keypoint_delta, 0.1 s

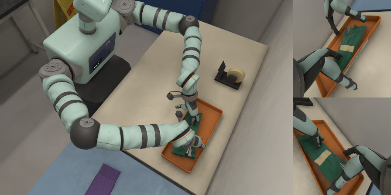R 160 822 297, -20 94 27, 95 26 -18, 81, tips 10 -25 96, 18 94 102, 4 97 104. L 163 839 423, -24 96 15, -65 -28 71, 81, tips 13 10 103, 18 -90 104, 3 -90 105. Base. Camera 883, -1 85 52, 100 1 0

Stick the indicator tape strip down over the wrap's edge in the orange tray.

R499516500500500500500499500t500500500i500501500 L500501500503501497497500503t500500500i500500500m500499500 B500500500
